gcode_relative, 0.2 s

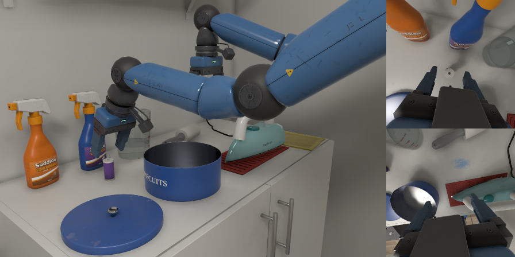R 676 10 1054, 0 0 -100, 0 -100 0, 94. L 788 284 949, 45 0 -89, 0 -100 0, 65. Camera 104 740 1217, 63 -73 -26, -76 -65 -1

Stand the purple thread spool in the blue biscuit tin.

T2 G91 G1 X4.7 Y0.4 Z-19.4 A-0.2 B-0.2 C0.0 S65.0
